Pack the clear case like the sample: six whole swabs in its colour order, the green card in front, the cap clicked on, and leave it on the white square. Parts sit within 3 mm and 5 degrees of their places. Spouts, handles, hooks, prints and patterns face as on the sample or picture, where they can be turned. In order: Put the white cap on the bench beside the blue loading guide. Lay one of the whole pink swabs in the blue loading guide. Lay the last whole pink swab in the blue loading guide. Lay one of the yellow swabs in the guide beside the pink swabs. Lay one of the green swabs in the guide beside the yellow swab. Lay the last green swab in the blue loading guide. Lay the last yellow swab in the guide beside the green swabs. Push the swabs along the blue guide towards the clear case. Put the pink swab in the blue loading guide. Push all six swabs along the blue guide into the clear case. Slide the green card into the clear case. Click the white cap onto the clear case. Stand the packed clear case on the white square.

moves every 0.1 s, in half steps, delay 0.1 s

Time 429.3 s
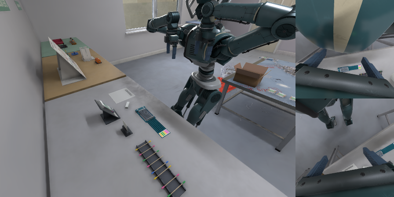C536 R536574472500600501516500401110e509535540 L572564431500600499515499401110e617517373

hold
B503501505
B511505516
B522511532
B532517546
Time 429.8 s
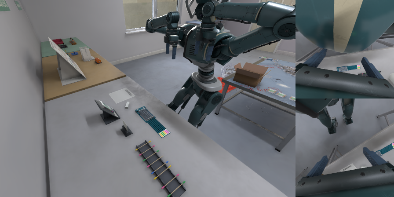C536 R534573468500600500519500402110e506535537 L572563429500600499519499402110e618517372

B540521557
B544524565
B546525568
B545524566
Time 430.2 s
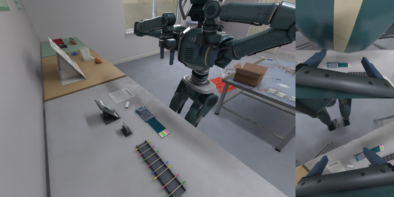C536 R524574443500600501537500407110e486535508 L568563410500600499536499407110e624517365

B541522561
B535519553
B527514541
B517508526
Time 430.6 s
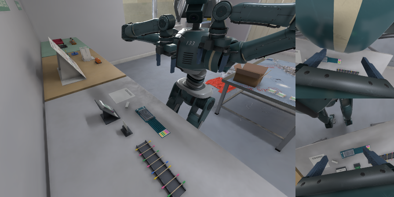C536 R520574417500600501553501415110e470535472 L569564393500600499552499415110e632518357

B507503511
hold
hold
hold
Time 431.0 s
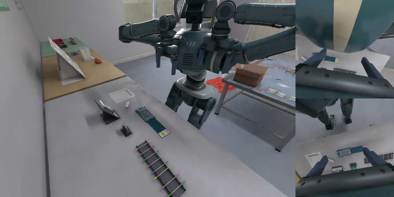C536 R520573413500600501555501417110e467535463 L569563390500600499555499416110e635518356

hold
hold
hold
hold
R496502499500504500500
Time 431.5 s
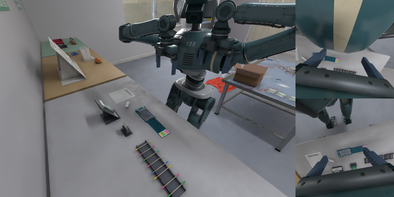C536 R520573413500600501555500417110e467535463 L569564390500600499555499416110e635517356

R488504500498512500500
R477508502494522499500
R465512501490534498500
R453516503488544498500e474500550
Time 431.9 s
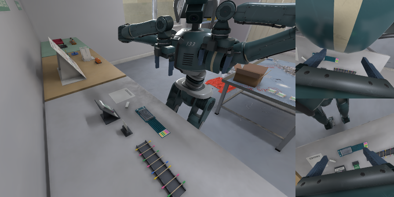C536 R516575413501600498544498410110e465536466 L569564390500600499555499416110e635517356

R444518507486554497500e472498562
R437520512485564495500e470504574
R433524518481570492500e472508582
R428528523480574490500e474510593
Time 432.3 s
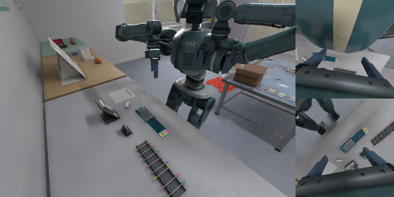C536 R503579415500599486501486401110e459536479 L569564390500600499555499416110e635517356

R429528529480578486500e479512598
R432528534481578482500e487514601
R438530539479578480500e494518605
R445528542479576480500e501520602
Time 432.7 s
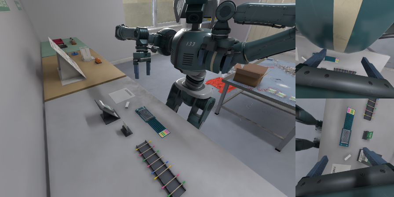C536 R488586421499596472444476421110e454539500 L569564390500600499555499416110e635518356

R454526546478574477500e509520602
R463524546479570473500e516522597
R471522543481562474500e522518588
R480520539483554474500e524520574
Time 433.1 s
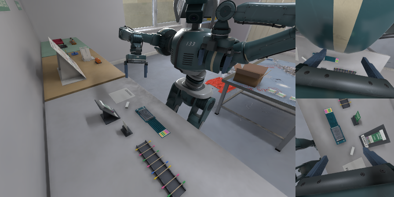C536 R478592431497591458408481467110e455544523 L569564390500600499555499416110e635517356

R488516532484548477500e524516564
R491512527488540479500
R494508521491530484500
R497506516492520488500
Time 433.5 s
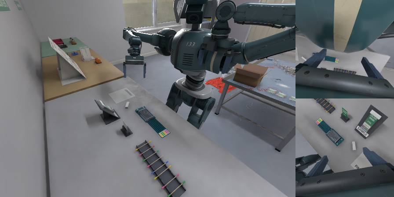C536 R476595438495586449400496502110e461548538 L569564390500600499555499416110e635518356

R500504508495512493500
R501502504
hold
hold
hold
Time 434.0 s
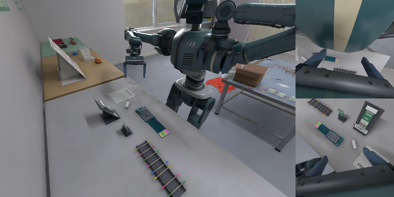C536 R476595440495585447400500509110e463550542 L569564390500600499555499416110e635518356

hold
L498500498502496502500
L495498495504492503500
L493498493505490505500
L492498488507486507500e511518496
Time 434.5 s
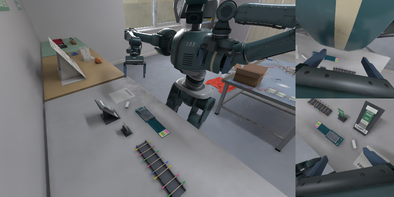C536 R476595440495585447400500509110e463550542 L568563389499600501558502419110e635519356

L489498486509482508500e515520497
L487498485510478510500e512526492
L483498481512474511500e512534488
L482498478514474511500e511540486
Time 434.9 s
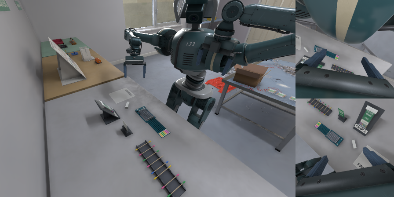C536 R475595440495585447400500509110e463550542 L566563386491599508569512429110e638524354

L480500476516472511500e509544485
L478502475519470510500e507546483
L476506475521468508500e502548480
L475508473523468508500e498552481
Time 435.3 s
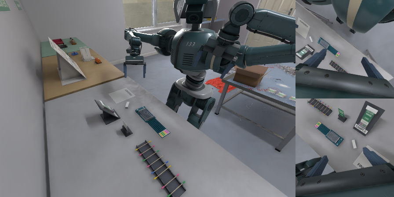C536 R476595440495585447400500509110e463550542 L561563381480596518581526448110e639533351

L471510472523468506500e492554478
L466514475526468503500
L462518476526470501500e479554473
L459522480525472499500e471558470
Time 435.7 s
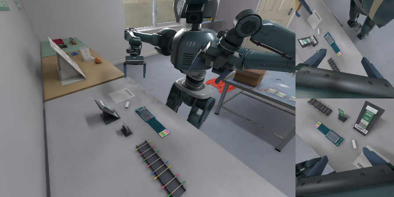C536 R476595440495585447400500509110e463550542 L554566376471591530590537475110e638545346

L456526485523472496500e463554472
Re502500500 L453530489524474492500e458546474
Re502500500 L448532494522478490500e450540474
L445534500519480487500e444532473
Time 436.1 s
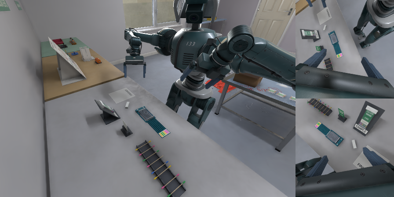C536 R476595440495585447400500509110e463550542 L544572373468585541594535501110e630557340

L446538506515480485500e441526477
L445540512512482482500e437518478
L444540514508482479500e433514479
L446540516504484478500e430502482
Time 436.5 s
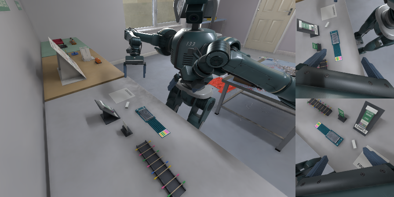C536 R476595440495585447400500509110e463549542 L531580375472585545596522517110e616563334

L450542519500484480500e431498487
L454542518496486479500e435488489
L460542515492486480500e436482494
L463542511487486481500e442480495
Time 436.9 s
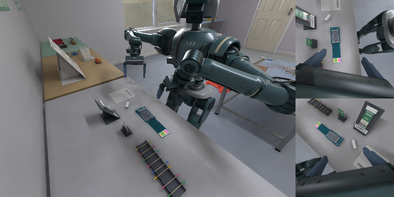C536 R475595440495585447400500509110e463549542 L520589378482589541596506529110e600563331

L468542510485486481500e439474498
L471538505483486482500e445474500
L476534499482486486500e452472505
L479534494480486486500e456466506
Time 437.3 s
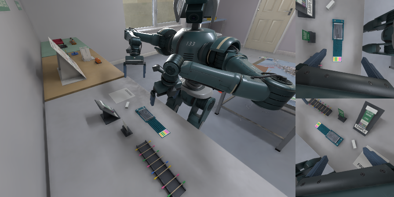C536 R475595440495585447400500509110e463549542 L513598380491595529592497539110e587557330

L481530490480488488500e458466508
L486524489481488490500e466474508
L488520488481488492500e472474507
L491518484483490495500e474474509
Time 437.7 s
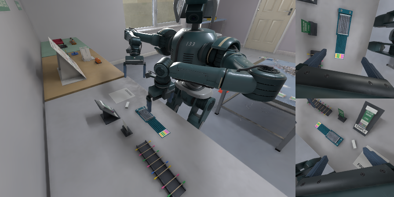C536 R475595440495585447400500509110e463549542 L510604377497599513587496549110e578551332

L491514484484492497500e482478507
L494510487488494498500e484482507
L496506491491496496500e487486506
L497504493494496499500e491492504
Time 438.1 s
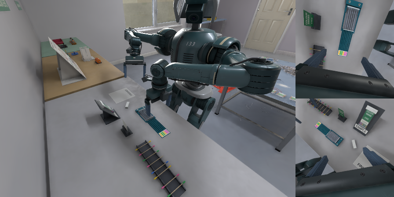C536 R476595440495585447400500509110e463549542 L508607374499600502584499554110e573546333

Le498498502
L500500498498500500500
hold
L500500500500500500500
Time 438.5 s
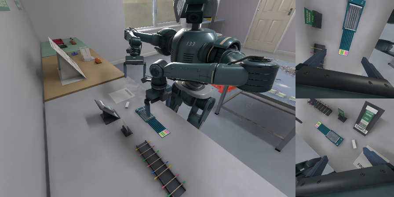C536 R476595440495585447400500509110e463549542 L508607373500600500584500555110e572544334

hold
R498504498500500500460 L500504500500500500460
R493514495500500500460 L497514504500500500460
R485528491500500500460 L497530507500500500460
R476550485500500500460 L494554511500500500460
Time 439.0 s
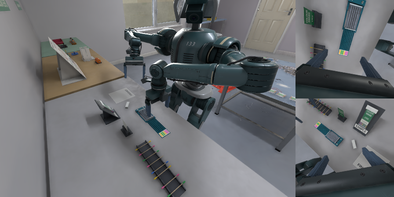C536 R475597439495585447400500509101e462550542 L508608374500600500583500555097e572545334

R467568479500502500460 L491570515500500500460
R464578477500502500460e486522479 L491572515500500500460
R462580476500500500463e485522471 L493562513500500500460e483524503
R466574477e485524475 L496542509500500500465e489514502
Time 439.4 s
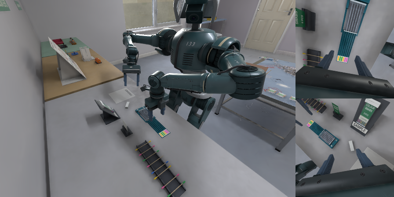C536 R468611435495585448400500510065e460554537 L506622376500600500584500555061e567551335

R471564482e490522478 L497524506e491508502
R480544488 L500514502e496504501
R487526491 L500508500
R494514497 L500504502
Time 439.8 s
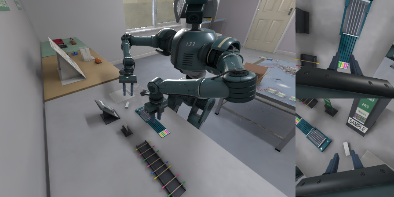C536 R462624431495585448400500510037e457559532 L505629378500600500584500555026e565554335

R496506499
R498502500 L500500500
hold
L500500500
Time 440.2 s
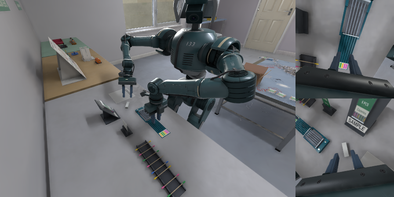C536 R461627430495585447400500510037e457560531 L505629378500600500584500555026e564554335

R500500500
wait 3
L494508509
L488518520
L481530535500502500500
L475536544
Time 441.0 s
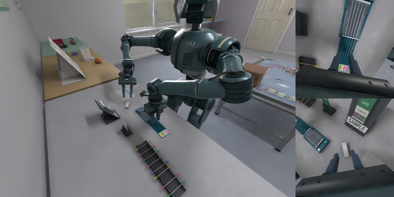C536 R461627430495585448400500510037e457560531 L504631380500600500584500555026e562555336

L476526540
L482510531
L488502520
L494500511
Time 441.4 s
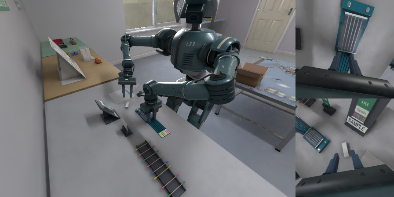C536 R461627430495585448400500510037e457560531 L499636388500600500584500554026e553559341

L494500509
L494500509
hold
hold
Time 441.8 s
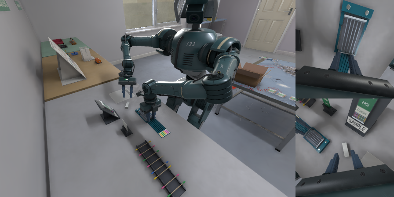C536 R461626430495585448400500510037e457560531 L499636389501600499584500555026e552559342

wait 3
L494500511
L491500513
L491500515
hold
R498502502
